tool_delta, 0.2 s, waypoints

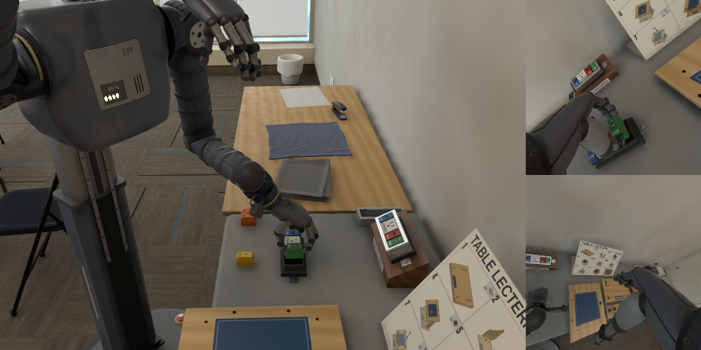R -63 207 731, 0 100 0, 79 0 -61, 96, tips 15 -12 123, 21 106 124, 4 106 125, -13 107 122, -28 104 102. L 63 697 846, 0 100 0, -100 0 2, 38, tips 15 -20 124, 23 -73 125, 6 -73 125, -10 -42 56, -22 -42 51. Base. Camera 1517, -1 50 87, 100 2 0

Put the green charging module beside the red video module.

R500499500 L500501506500500500485t504459484i498522493m500521492r500501501l500500500 B500500500
